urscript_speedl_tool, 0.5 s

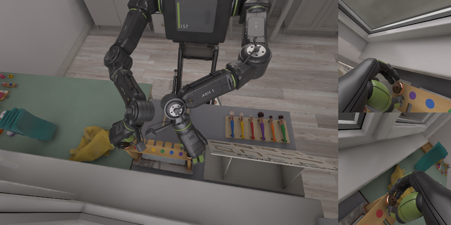R -222 655 233, 0 100 0, -98 0 -18, 19, tips 15 30 124, 24 64 126, 6 63 125, -10 43 56, -22 41 51. L 23 656 188, -1 100 0, -61 0 79, 33, tips 15 -23 124, 24 -71 126, 6 -71 125, -10 -40 66, -21 -39 59. Base. Camera 871, -7 87 49, 100 8 0

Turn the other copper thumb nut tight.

speedl(in_tool([0.000, -0.001, -0.002, 0.00, 0.00, -0.29]), a=5) # right
rq_move(187) # right
set_thumb([-0.007, -0.036, 0.009]) # right
set_index([0.002, 0.024, 0.006]) # right
set_middle([0.000, 0.020, 0.005]) # right
set_ring([0.000, 0.000, 0.000]) # right
set_little([0.000, 0.000, 0.000]) # right
speedl(in_tool([0.002, -0.004, 0.001, 0.02, 0.00, 0.01]), a=5) # left
rq_move(201) # left
set_thumb([0.002, -0.011, 0.000]) # left
set_index([0.000, 0.014, 0.000]) # left
set_middle([0.000, 0.012, 0.000]) # left
set_ring([0.000, 0.000, 0.000]) # left
set_little([0.000, 0.000, 0.000]) # left
set_base([0.000, 0.000, 0.000])
